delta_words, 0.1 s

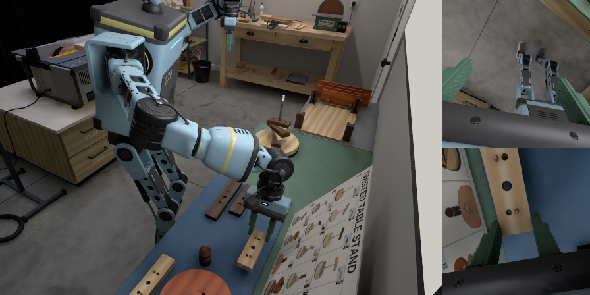R 123 621 489, -12 97 -23, -89 0 46, 38. L 49 336 1300, 1 100 0, -13 0 -99, 110. Base. Camera 687, 2 57 82, 100 -3 0

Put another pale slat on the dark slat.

R right 5 up 29 away 24 ccw 2 close 10 L right 0 B500500500
